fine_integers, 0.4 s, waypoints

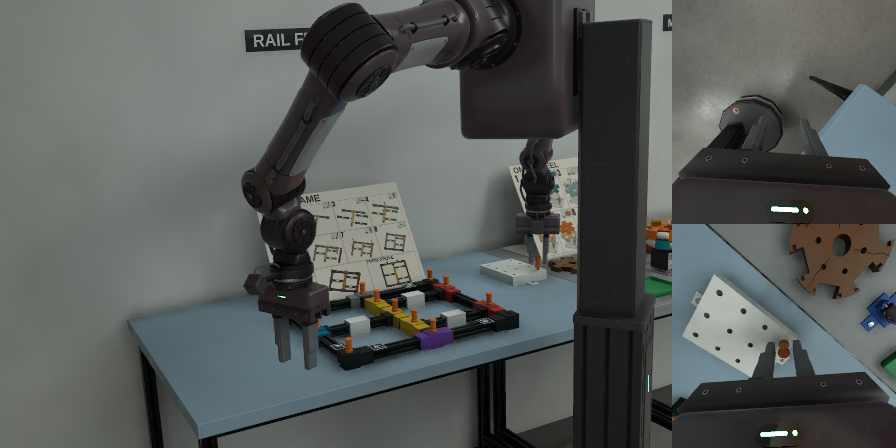R 182 -629 56, 0 0 -100, -99 -17 0, 25. L 300 394 152, 0 0 -100, 98 -17 0, 44. Base. Camera -315 1323 602, 48 -85 -21, -87 -48 -6
18241,-62874,5611,-23945,20251,7,2456,30005,39360,15198,24038,20184,33,4436,0,0,0

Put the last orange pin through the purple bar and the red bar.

18213,-62810,4780,-23958,20288,-55,2456,29979,39376,15193,24035,20182,39,4436,8,1,-1
